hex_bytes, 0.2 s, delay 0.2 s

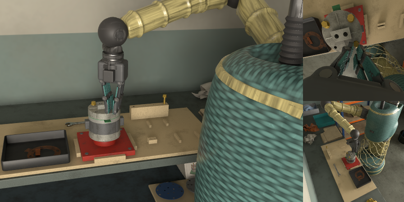R -105 460 1055, -1 100 0, 98 1 -21, 12. Base. Camera 642, 1 38 92, 100 -3 0

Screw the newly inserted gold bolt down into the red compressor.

80E84C7FF8007FB469CD4800800800
